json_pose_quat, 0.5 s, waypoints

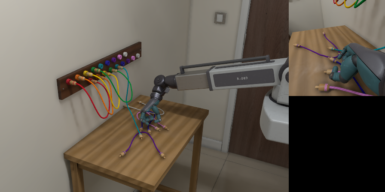R 633 83 30, -42 35 -83, 72 69 -8, 11, tips 17 26 104, 17 70 105, 6 36 86, -8 31 78, -18 32 70. Base. Camera 149 1295 784, 36 -83 -42, -91 -40 1
{"arm": {"position": [0.633, 0.083, 0.030], "rotation": [0.277, -0.386, -0.876, -0.079], "gripper": 0.011, "thumb": [0.017, 0.026, 0.104], "index": [0.017, 0.070, 0.105], "middle": [0.006, 0.036, 0.086], "ring": [-0.008, 0.031, 0.078], "little": [-0.018, 0.032, 0.070]}, "base": [0.000, 0.000, 0.000]}

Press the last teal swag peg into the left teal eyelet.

{"arm": {"position": [0.599, 0.152, 0.031], "rotation": [0.225, -0.418, -0.880, -0.019], "gripper": 0.001, "thumb": [0.018, 0.035, 0.101], "index": [0.019, 0.060, 0.101], "middle": [0.006, 0.035, 0.083], "ring": [-0.009, 0.030, 0.074], "little": [-0.017, 0.032, 0.068]}}
